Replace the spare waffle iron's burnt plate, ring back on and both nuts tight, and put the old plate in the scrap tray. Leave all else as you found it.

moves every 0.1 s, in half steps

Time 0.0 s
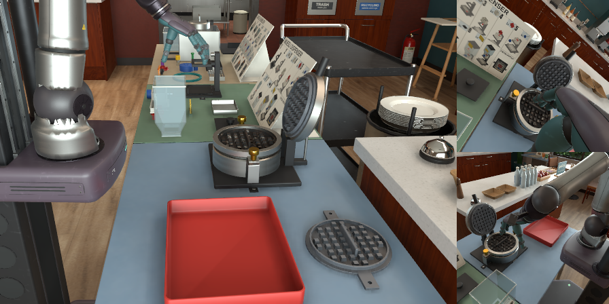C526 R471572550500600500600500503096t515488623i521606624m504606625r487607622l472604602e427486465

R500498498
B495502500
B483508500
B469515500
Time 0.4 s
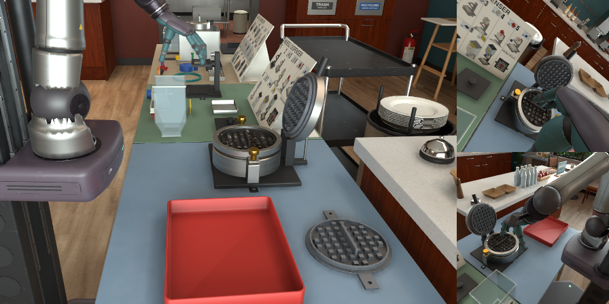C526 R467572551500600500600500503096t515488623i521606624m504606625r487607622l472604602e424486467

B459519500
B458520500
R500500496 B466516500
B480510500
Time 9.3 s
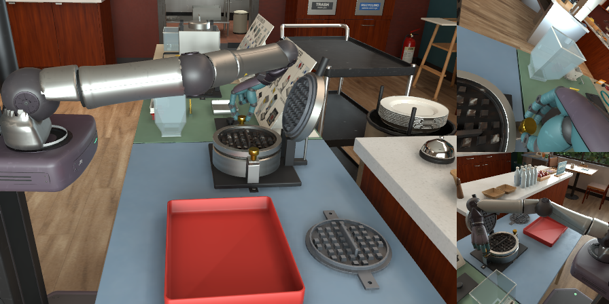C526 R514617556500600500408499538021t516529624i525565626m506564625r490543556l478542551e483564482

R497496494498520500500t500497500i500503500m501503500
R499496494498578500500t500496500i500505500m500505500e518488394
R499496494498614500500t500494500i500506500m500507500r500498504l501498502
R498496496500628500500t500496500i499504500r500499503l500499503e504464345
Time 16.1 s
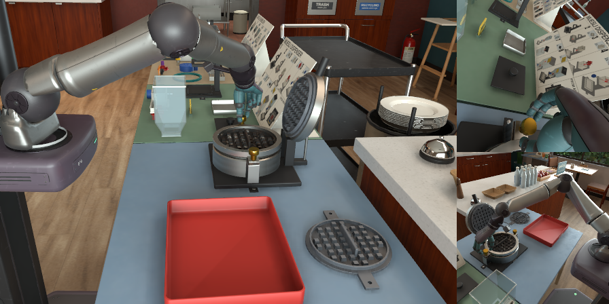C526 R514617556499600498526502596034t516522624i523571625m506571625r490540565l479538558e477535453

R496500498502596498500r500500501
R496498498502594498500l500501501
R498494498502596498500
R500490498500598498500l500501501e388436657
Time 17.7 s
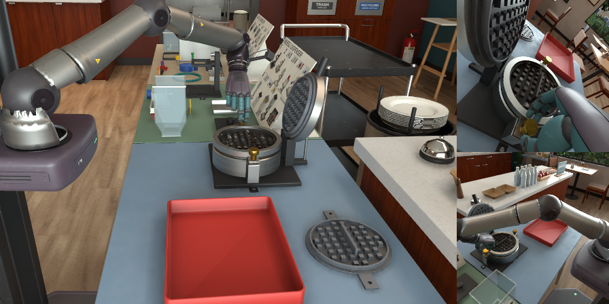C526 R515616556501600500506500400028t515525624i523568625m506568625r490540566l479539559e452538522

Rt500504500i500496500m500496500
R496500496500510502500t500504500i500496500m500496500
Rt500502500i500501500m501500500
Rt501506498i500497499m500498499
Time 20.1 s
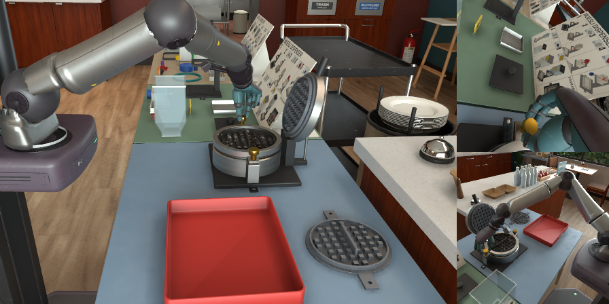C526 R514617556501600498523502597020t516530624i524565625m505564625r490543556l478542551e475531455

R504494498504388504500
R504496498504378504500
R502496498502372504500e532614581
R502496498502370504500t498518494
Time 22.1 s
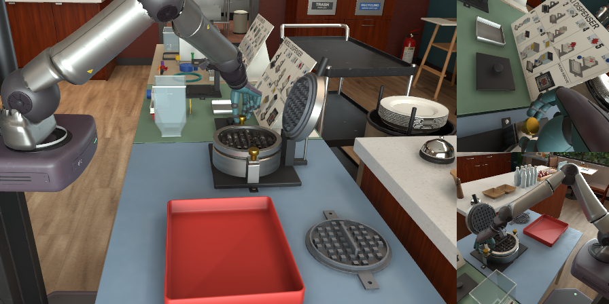C526 R514618556499600499554502584034t516523624i523571625m506571625r490540566l479539559e469520463

R500492498500594498500l500500501
R502490498500596498500e391438651
R502490498500606498500e410472635
R502494500500618496500e433500621
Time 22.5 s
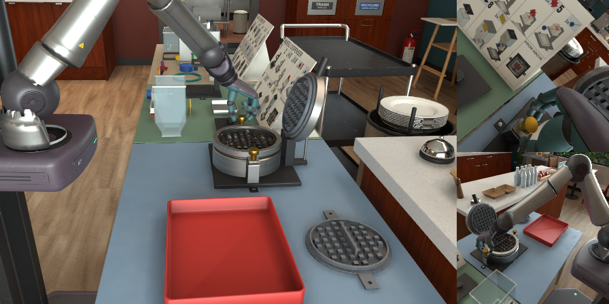C526 R514617556498600500595502532034t516523624i523571625m506571625r490540566l478539560e450507489

R500496502498628496500
R498498502498632498500
R496500500498632498500
R494500501496632500500
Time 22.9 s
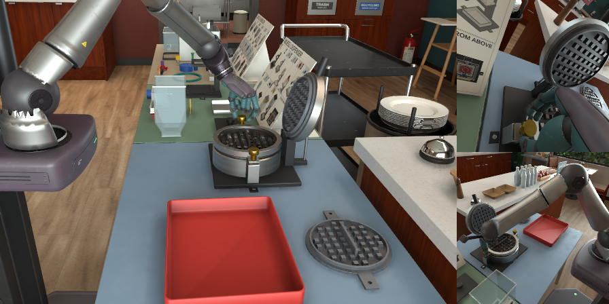C526 R515616556500600501589500455034t516523624i523571625m506571625r490540566l478539560e444512506

R494502501496632500500
R494502501496632502500e542610566
R494502501498632502500
R494502499498626504500t499504500i500496500m500496500
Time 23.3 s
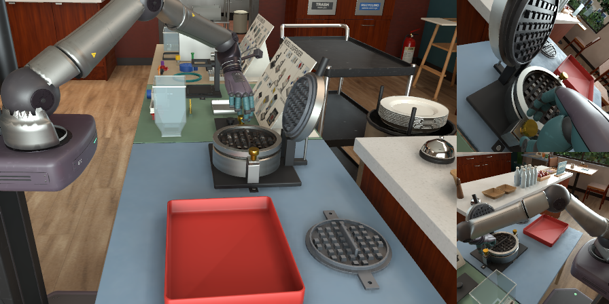C526 R515616556501600500530500405033t516523624i523571625m506571625r490540566l478539560e449528518

R492502499498596504500
R492502497498558504500t500504500i500496500m500495500
R494502497500526502500t500504500i500496500m500495500
Ri500496500m500495500
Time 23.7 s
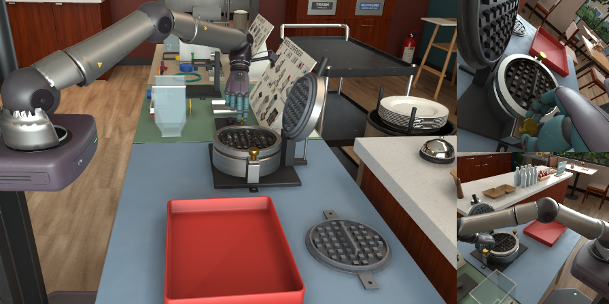C526 R514616556500600500496500400024t515527624i523566625m506566625r490540566l478539560e455542522

R496500498t500499500i500501500m500499500
Rt501506498i500498499m500497498r500500499l500500499
Rt501514496i499494498m499494497r500500497l501500497
Rt502520494i499491497m499491496
Rt502518495r500500497l501501497
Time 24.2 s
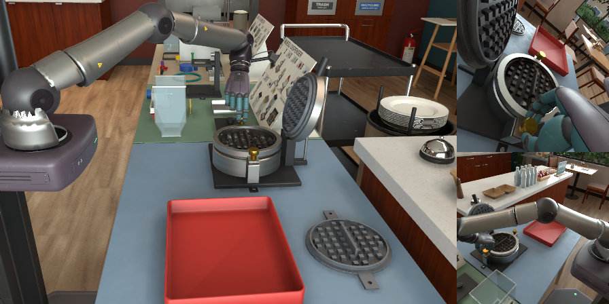C526 R514617556500600500495500400021t515529624i524565625m506565625r490540564l479539557e455542522

R498498498500480500500i499491498m500491497r500500497l501501497
R498498498500440500500
R498498498500400500500t501517495r500500497l500500498e458400476
R498498496500378500500l500500498
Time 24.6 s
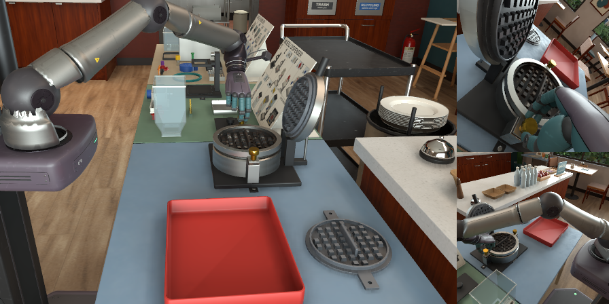C526 R514617556500600500516500401020t516530624i524565625m506565625r490540561l479540554e451533520

R498498496502370500500r500501497l500500498
R498498496502370500500
R498498496502370500500
R498498496500370500500t500518494r499501498l500501499e487430423
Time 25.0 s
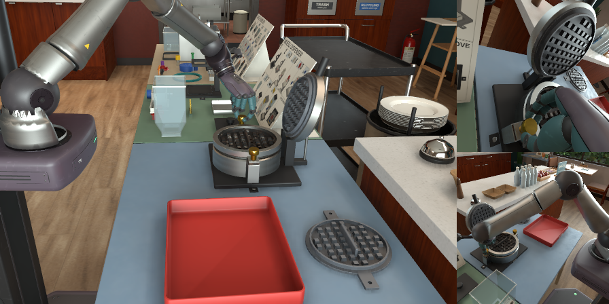C526 R514617556499600500581501441020t516529624i524564625m506564625r490541558l479540552e444515510

R498498496502370500500
R498498496502370500500
R498498496502376500500
R498498496502386500500r500501499l500501499
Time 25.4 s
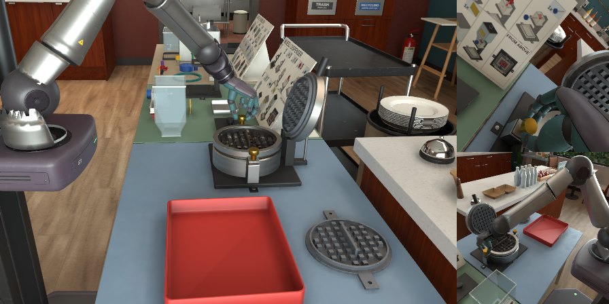C526 R514617556499600499599501517020t516530624i524564625m506564625r490542557l478541551e446506495

R500500496502396500500e592528363
R500500498504402500500
R500498498504406502500
R502498498504408502500t499516495
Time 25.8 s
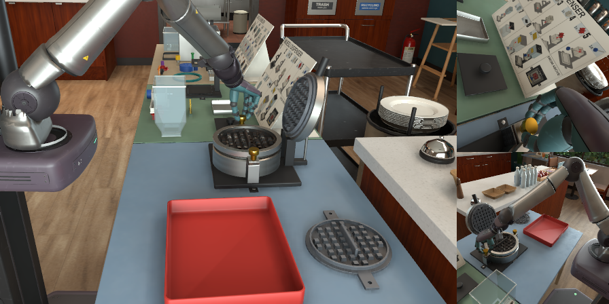C526 R514617556500600498569501573020t516530624i524565625m506565625r490543556l478542551e463514470

R504496498502404502500
R504494496504400504500
R504494496504394504500
R504496496504384504500
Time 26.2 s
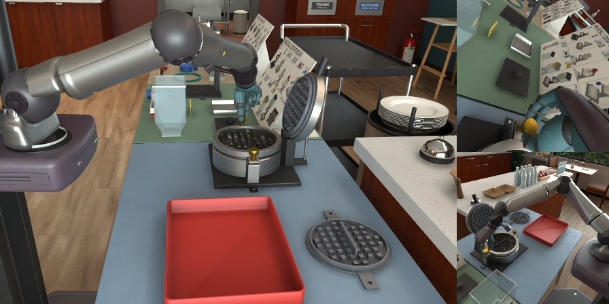C526 R514617556501600498508502600020t516529624i524564625m506564625r490543556l478542551e479541451

R504496498502376504500e541636554
R502496498502370504500
R502496498502370504500
R500496498500370504500
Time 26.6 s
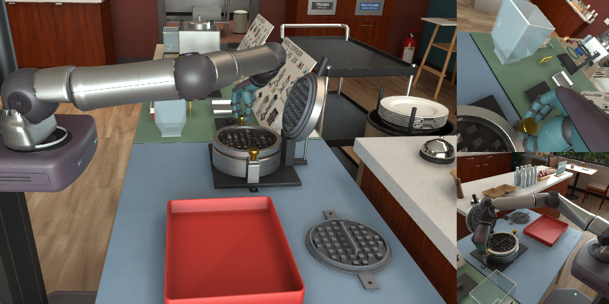C526 R514617556502600499436501577020t517530624i524565625m506564625r490543556l478542551e485560464

R500496498500386504500t498509497i499495498m500496498
R498496498500422504500t499500500i500499500m500499500
R498498496500480504500t500497500i500501500m500501500
R497498494498546502500t500495500i500503500m500504500e512500439
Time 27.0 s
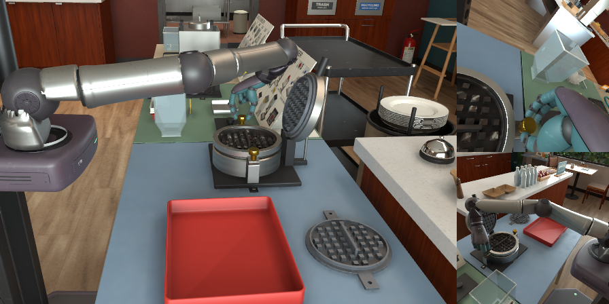C526 R515616557501600501407500536022t517529624i525567626m506565625r490543556l478542551e482563484

R499498492498596502500t500495500i500504500m500505500
R497496494498622502500t500497500
R496496496500630502500e496456352
R494496499502632502500
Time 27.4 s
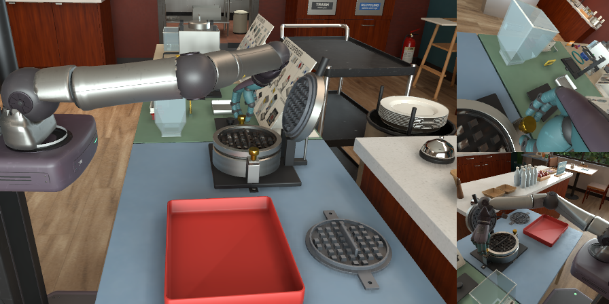C526 R515616556501600498447502585031t517524624i525571626m506570625r490543556l478542551e485558461

R494498497502630502500t499499501i499500500r500500503l500498504
R494498497504620502500r500499504l500499503
R494500497502612502500m500501500r500498507l501498506e446356507
R496502498502604500500t499499500r500499504l501499503
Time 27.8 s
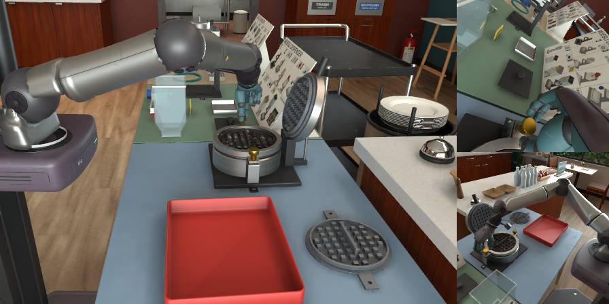C526 R514616556500600498518502598033t516523625i524571626m506570625r490541560l478540554e478538451

R496500498502598500500r500501504l500500502
R498498498502596500500r500500502l500500502
R498496498502594500500r500500502e386382659
R500492500500594498500
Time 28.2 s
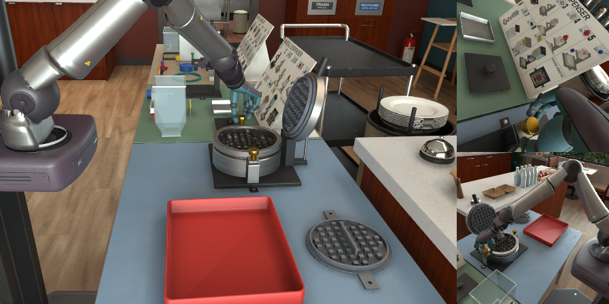C526 R513618556498600499569502572034t515522625i524571626m506571625r490541564l478539558e462513472

R502490500500600498500r500499501l501500502e399452646
R502492500500612498500r500499501e419482628
R502494500500624496500e444510614
R500496502498630496500r500500501
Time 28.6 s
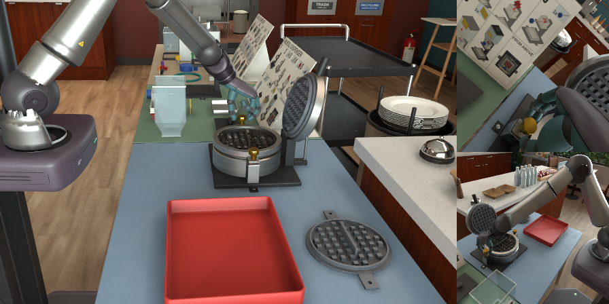C526 R514616556498600500599502515034t515522625i524571626m506571625r490540565l479539560e446507495

R496498502498632498500
R494500501496632500500
R494502501496632500500
R492504501496632502500e533600575
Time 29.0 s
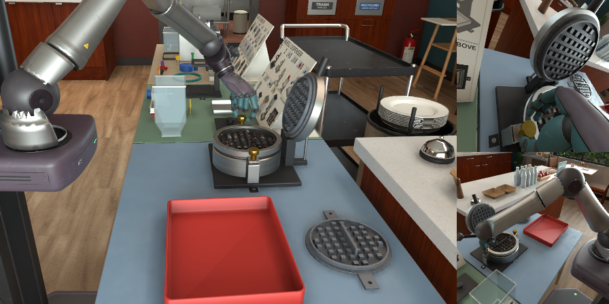C526 R515616556500600501585500448034t515522625i524571626m506571625r490540566l479539560e445516511

R492504501498630502500e546614564
R492504501498630502500e555628551
R494504501498616504500t500506500i500494500m500495500
R492502499498582504500
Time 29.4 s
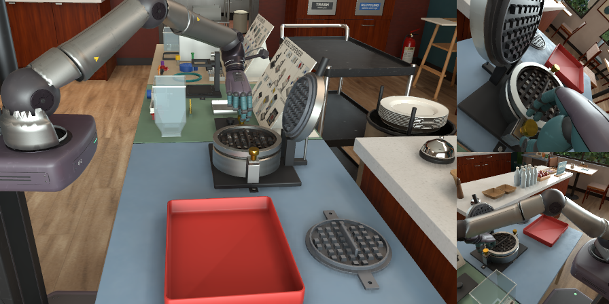C526 R515616557501600500515500401032t515524625i524570626m506570625r490540566l479539560e453536520

R492502497500546504500t500506500i500494500m500495500
Rt499505500i500494500m500499500
R496502498500506502500t500502499i500497499m500499499
Rt500510497i499495498m500495498r500500498l500500498
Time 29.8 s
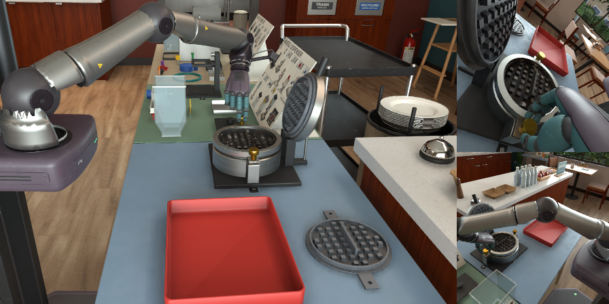C526 R514616556500600500495500400023t515528625i524564626m506567625r490540566l479539560e456542521

Rt501518494i498491497m500492497r500500497
Rt502520494i498490497m500491497l501500497
R496498498500482500500i498489497r500500497
R496498498500442500500r500500497l501501498
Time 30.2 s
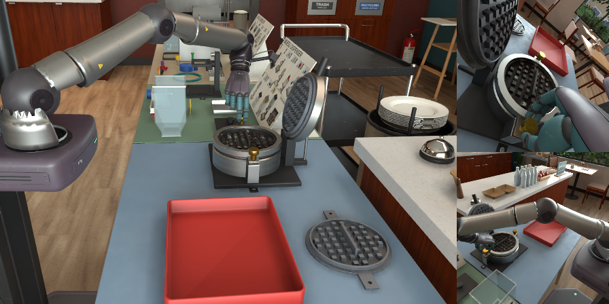C526 R514616557500600500497499400020t516530624i524564625m506565625r490540563l479539557e455542521

R496498496502404500500l500500498
R496498496502380500500t501519494r500500497l500500498
R498498496502370500500e457388448
R498498496500368500500r500501497l500501498
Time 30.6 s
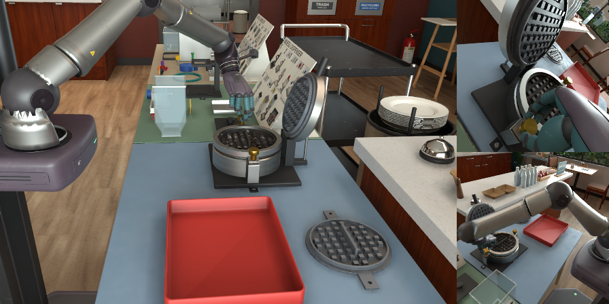C526 R514616556499600500558500418020t516530624i524564626m506565625r490540560l479540554e447523516

R498498496500368500500
R498498496500370500500
R498498496502370500500r500501498l500501498e498440416
R498498496502368500500
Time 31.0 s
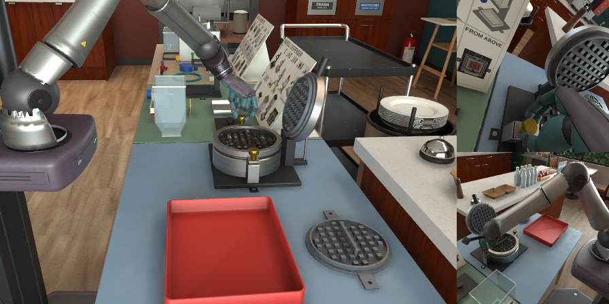C526 R514616556499600499599501484020t517529624i524564626m506564625r490541557l478541552e444510503

R498498496502372500500
R498498496502384500500t500519494r499501499
R500500496502394500500
R500500496502402500500e610558345
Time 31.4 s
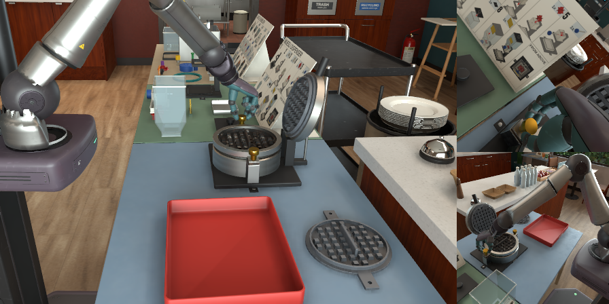C526 R514616556499600498584502554020t516530624i524564626m506565625r490542556l478542551e453507484

R502500496504406500500
R502498496504406502500
R504496496504404502500
R504496496504400502500
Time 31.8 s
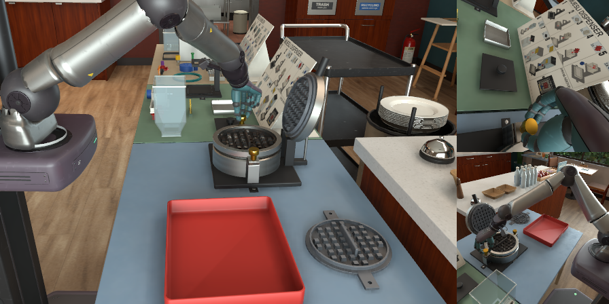C526 R514616556500600498547502588020t516530624i524564626m506565625r490542556l478542551e473526457

R504496496504394502500
R504496498502384502500
R504496498502376504500e541636550
R504496498502370504500
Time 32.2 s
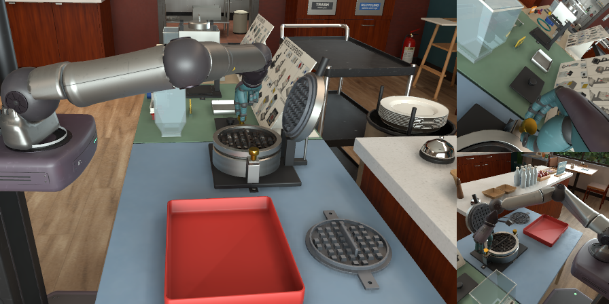C526 R514616556501600498473502596020t517529624i524564626m506564625r490542556l478542551e483553454

R502498498502370504500
R502498498502368502500t498519493r500501500
R500498498500384504500t498511497i499493498m500496499
R500496498500418504500t499501500i500498500m500499500r500500499
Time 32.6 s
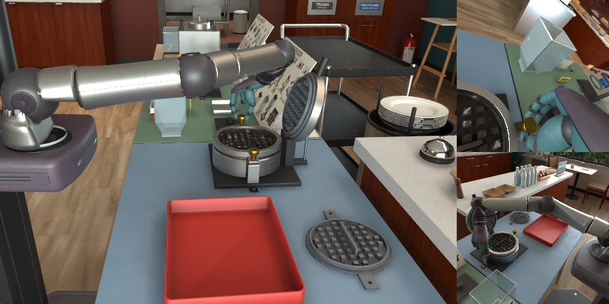C526 R515616556501600500413501550020t518530624i524565626m506565625r490543556l478542551e484563478

R498496496500472502500t500497500i500501500m500501500r500499500
R499498494498538500500t499496500i499503500m500503500e511502447
R499498492498592500500t499494500i499506500m500506500r500499502l500499501
R499498494500620500500t498495500i499506499m500506500r500499504
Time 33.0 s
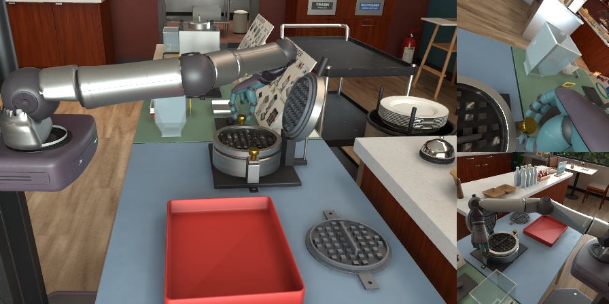C526 R515616556501600499413501549026t518527624i524568626m506567625r490542556l478542551e484563475

R497496494500630502500t498497500l501498505e498456348
R494496497502632502500t498499500i500500499m500501500r500499506l501499504
R494498497502630502500m500499500
R496498496502622502500m500499500r500500504l500500502e461382451
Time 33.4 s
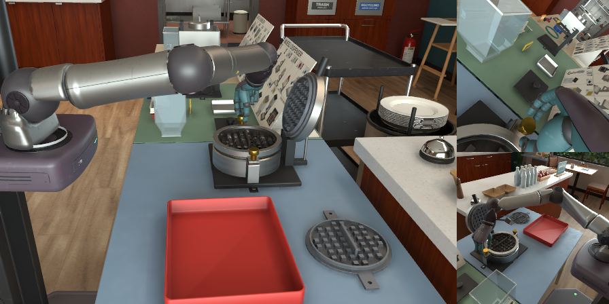C526 R515616556500600498481502598034t516522624i524572625m506571625r490540563l479540556e483551452

R496500496502614500500r500500502
R496502498502604500500r500500502l500500502
R496500498502598500500r500500502
R498500498502596500500l500500502
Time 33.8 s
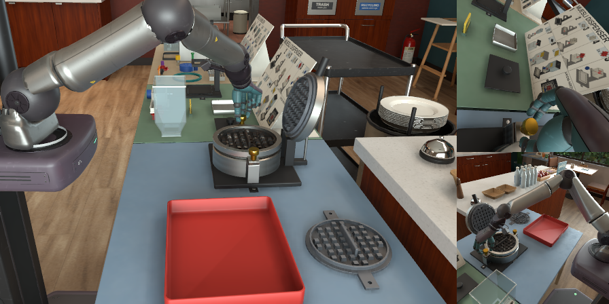C526 R514617556499600498545502589034t515522624i524571625m506571625r490540565l478540558e472525458

R500496498500594498500e386378657
R500492498500594498500l501500501
R500490500500598498500
R500492500500610498500e418478630
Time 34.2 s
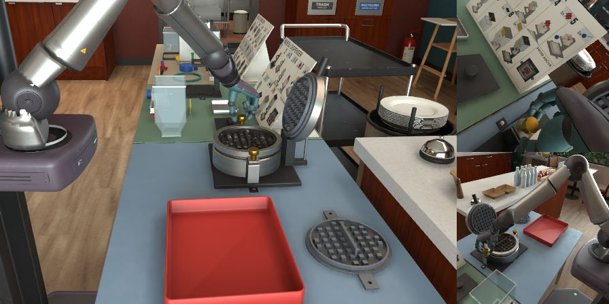C526 R514617556498600499582502557034t515522624i524571625m506571625r490540566l479539559e453507484

R500494500500622496500e442506614
R500496500498630496500
R500498500498632498500
R496500502498632500500
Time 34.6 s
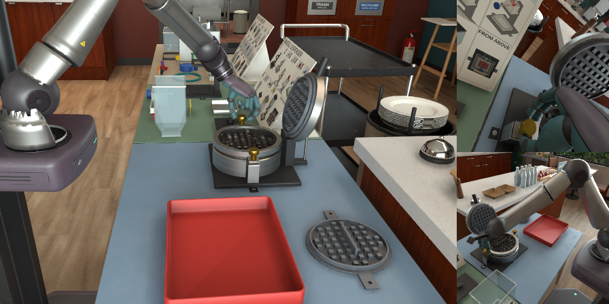C526 R514616556499600501599501488034t515522624i524571625m506571625r490540566l479540559e445510502

R494502501496632500500
R492502501496632500500
R492502501496632502500e542612566
R492504501498630502500e553626553
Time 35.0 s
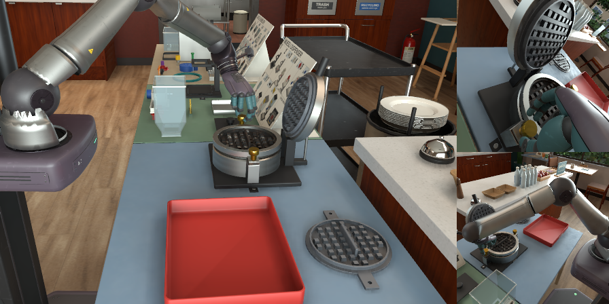C526 R515616556501600500552500415034t515522624i524571625m506571625r490540566l479540559e448525516

R494504499498620504500t500505500i500496500m500495500
R494504499498584504500
R494502499498548504500t500505500i500496500m500495500
R494500499500520502500t499505500i500496500m500499500
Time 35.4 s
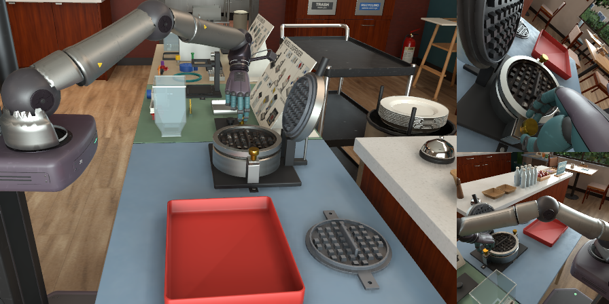C526 R515616557500600499498499400025t516527624i524567625m506567625r490540566l479540559e455542521

Rt499504500i500496500
Rt499500500i500499501
Rt500506498i499498499m500496498r500500499
Rt501514496i499495498m500492497r500500497l500500498
Rt502520493i499491497m499490496
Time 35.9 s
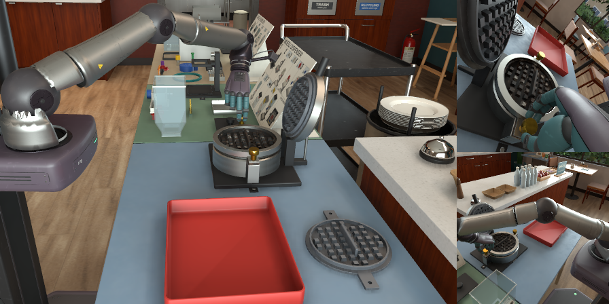C526 R514616557500600500495500400023t515529624i524566625m506566625r490540566l479540559e456543521

R498498498500498500500r500500497l501500497
R498498496500468500500t502518494r500500497
R498498496500424500500t501512496i499494498m500493498r500500497l501500498
R496498496502390500500t501512497r500500497l500500498
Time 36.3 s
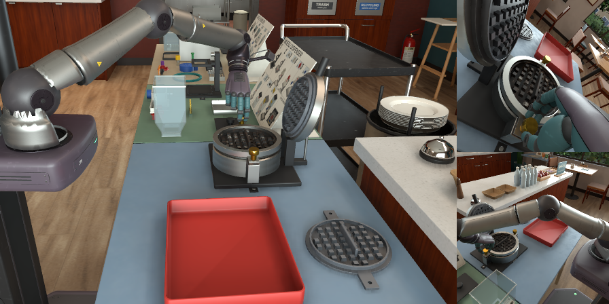C526 R514616557500600500513500401020t516530624i524565625m505565624r490540562l479540556e453537520

R496498496502374500500r500500497l500500498e454382454
R498496496500368500500l500500498
R498498496500368500500t500516495i499493498m500493498r500501497l500501498
R498498496502368498500t500518494m500493498l500501498
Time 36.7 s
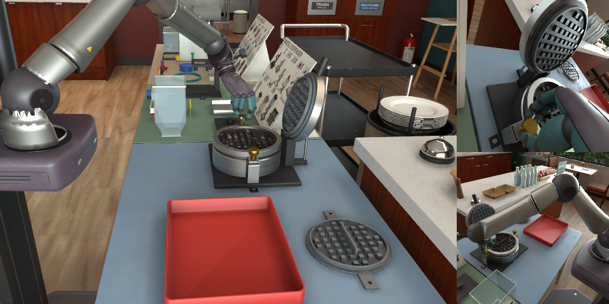C526 R514616556499600499579500439020t516529624i524564624m506564625r490540558l479540553e446517511

R498498496502368500500t500520493i498493498e492432416
R498498496502368500500m500493497r499501499l500501499
R500498496502368500500t500519494i499492498m500492497l500501499
R500498496502378500500i499492498r500501499
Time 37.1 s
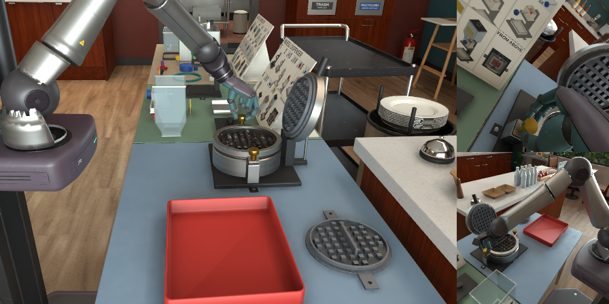C526 R514616556499600499600501505020t516530624i523565625m506564625r490541557l478541552e446507496

R500498496502390500500
R500500498502400500500e597542356
R502500498504404502500
R502498498504406502500
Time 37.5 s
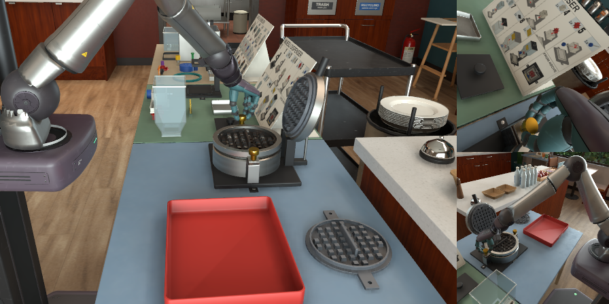C526 R514617556500600498574502567020t516531624i524565625m505565625r490542556l478542551e461512473

R504496498504406502500
R504494498504404502500
R504494498504400504500t499518494r499501499
R504494498504390504500
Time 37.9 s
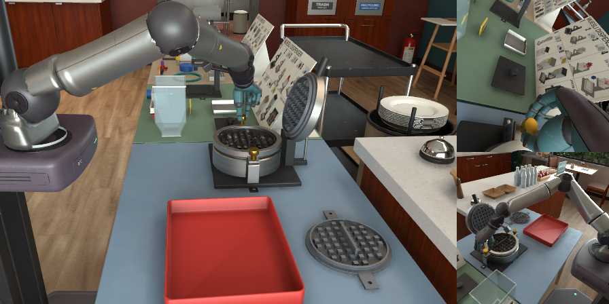C526 R514616556501600498518502598020t516530624i523565625m505564625r490542556l478542551e478537452

R504496498502380504500e549650526
R504496498502372504500
R502496498502368504500
R502496500502370504500
